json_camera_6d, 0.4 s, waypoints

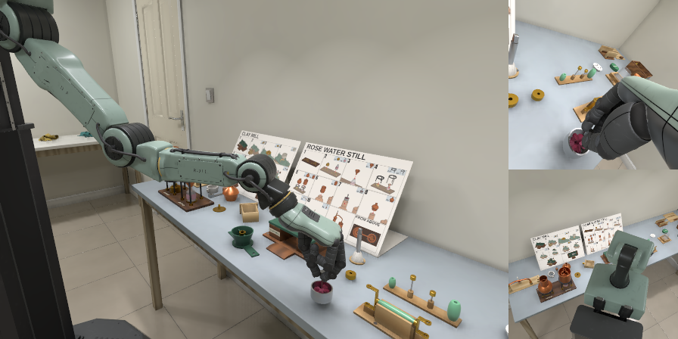R 149 223 657, 10 97 24, 93 0 -36, 1, tips 20 45 149, 31 65 150, 8 64 150, -13 50 69. Base. Camera 486, -1 -96 -27
{"arm": {"position": [0.149, 0.223, 0.657], "rotation": [0.343, -0.258, 0.903, 0.934, -0.004, -0.356], "gripper": 0.001, "thumb": [0.020, 0.045, 0.149], "index": [0.031, 0.065, 0.150], "middle": [0.008, 0.064, 0.150], "ring": [-0.013, 0.050, 0.069]}, "base": [0.000, 0.000, 0.000]}

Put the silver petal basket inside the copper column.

{"arm": {"position": [0.121, 0.210, 0.678], "rotation": [0.323, -0.260, 0.910, 0.942, -0.006, -0.336], "gripper": 0.000, "thumb": [0.020, 0.052, 0.147], "index": [0.030, 0.061, 0.149], "middle": [0.008, 0.060, 0.148], "ring": [-0.013, 0.050, 0.068]}, "base": [0.000, 0.000, 0.000]}
